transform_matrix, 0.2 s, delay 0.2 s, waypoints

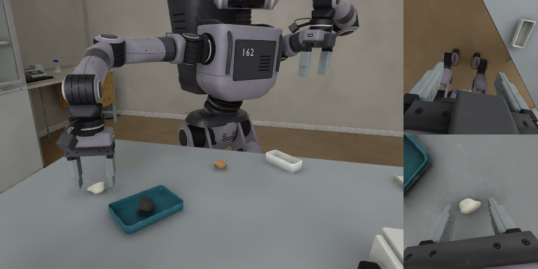R 333 -677 26, 0 1 -100, -42 -91 0, 61. L 404 -3 252, 0 0 -100, 0 -100 0, 94. Camera 888 -777 332, -77 54 -34, 57 82 3
right matrix: 0.910 -0.415 -0.001 0.333 -0.415 -0.910 0.005 -0.677 -0.003 -0.004 -1.000 0.026; gripper: 0.061
left matrix: 1.000 0.001 0.000 0.404 0.001 -1.000 0.000 -0.003 0.000 0.000 -1.000 0.252; gripper: 0.094

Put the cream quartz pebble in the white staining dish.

right matrix: 0.910 -0.414 0.001 0.333 -0.414 -0.910 0.004 -0.677 -0.001 -0.004 -1.000 0.014
left matrix: 1.000 0.002 0.000 0.404 0.002 -1.000 0.000 -0.003 0.000 0.000 -1.000 0.252
